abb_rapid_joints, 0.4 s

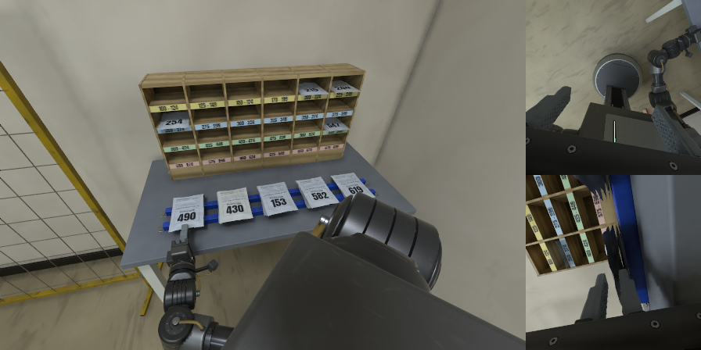R joints 6 -8 -23 89 68 2 81, 554 -298 808, 71 -70 0, 1 0 -100, 17. L joints 162 20 -100 114 -72 68 -170, 300 119 1289, 0 0 -100, 0 -100 0, 110. Torso joints 694. Base. Head -57 39. Camera 98 -72 1401, 43 -65 -63, -83 -55 0
T_ROB_R: MoveAbsJ [5.8,-8.2,-23.4,88.8,68.2,2.4,81.4], vmax, fine, tool0;
T_ROB_R: g_MoveTo 16.8;
T_ROB_L: MoveAbsJ [161.8,20.3,-99.6,114.2,-72.0,67.6,-170.3], vmax, fine, tool0;
T_ROB_L: g_MoveTo 110.0;
Set_torso [694.2];
Set_base [0.0,0.0,0.0];
Set_head [-56.5,38.9];

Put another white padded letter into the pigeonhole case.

T_ROB_R: MoveAbsJ [5.8,-8.2,-23.3,89.0,68.1,2.2,81.2], vmax, fine, tool0;
T_ROB_R: g_MoveTo 0.0;
